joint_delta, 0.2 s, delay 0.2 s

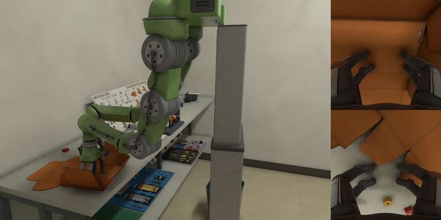R joints -2 24 3 64 153 102 100, 588 -158 1, 12 8 -99, 63 77 14, 44, tips 18 -30 130, 18 30 131, -18 30 130, -18 -30 131. L joints -21 8 6 87 136 124 68, 462 55 15, 2 0 -100, -1 100 0, 69, tips 18 40 145, 18 -45 144, -18 -35 144, -18 53 145. Torso joints 740. Base. Camera -128 992 596, 25 -94 -25, -97 -25 -2

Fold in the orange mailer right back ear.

R485503498495501494518501t500500501i500500501m500500500r500500500 L505501482485529461520485t500499501i500507502m500498501r500490502 T498 B500500500
